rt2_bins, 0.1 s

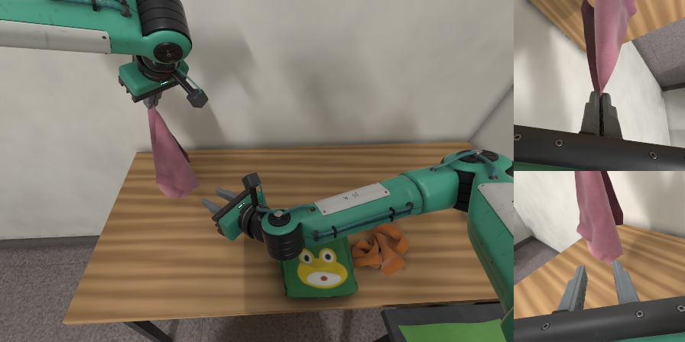R 496 79 971, 67 68 -31, 71 -70 0, 33. L 622 200 1157, 43 43 -79, -71 70 0, 2. Base. Head -3 46. Camera 136 -4 1433, 69 -4 -72, -5 -100 0

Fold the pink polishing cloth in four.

0 128 128 128 128 128 128 179 128 128 128 128 128 128 249 128 128 128 128 128
